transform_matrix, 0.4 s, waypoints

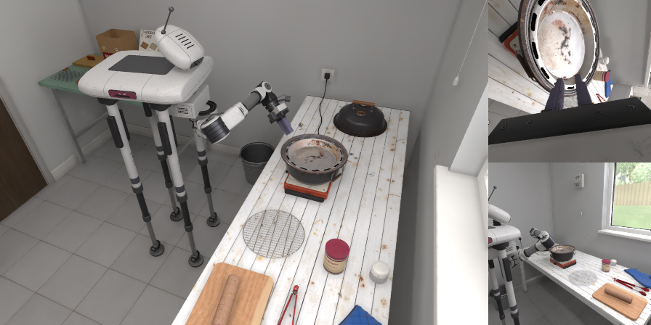R 659 -15 249, 63 -39 -67, 55 -39 74, 21. Base. Camera 847 -1322 1118, -23 75 -62, 96 27 -4
matrix: 0.550 0.546 0.632 0.659 0.835 -0.391 -0.388 -0.015 0.035 0.741 -0.671 0.249; gripper: 0.021
base: 0.000 0.000 0.000

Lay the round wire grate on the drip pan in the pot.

matrix: 0.810 0.212 0.548 0.692 0.532 -0.659 -0.531 -0.095 0.248 0.721 -0.646 0.281; gripper: 0.074
